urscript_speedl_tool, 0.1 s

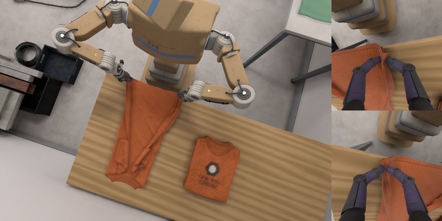R -241 1166 313, 13 99 -1, 99 -13 -9, 1, tips 0 -12 146, 0 5 146. L 117 1166 195, -12 99 6, 87 13 -47, 0, tips 0 1 145, 0 -15 145. Base. Camera 1216, 0 99 10, 100 0 0

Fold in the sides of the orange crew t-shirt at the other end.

speedl(in_tool([-0.004, -0.003, -0.010, 0.04, -0.01, -0.02]), a=5) # right
rq_move(255) # right
set_thumb([0.000, 0.000, 0.000]) # right
set_index([0.000, 0.000, 0.000]) # right
speedl(in_tool([0.003, -0.004, -0.010, 0.00, 0.00, 0.00]), a=5) # left
rq_move(255) # left
set_thumb([0.000, 0.000, 0.000]) # left
set_index([0.000, 0.000, 0.000]) # left
set_base([0.000, 0.000, 0.00])
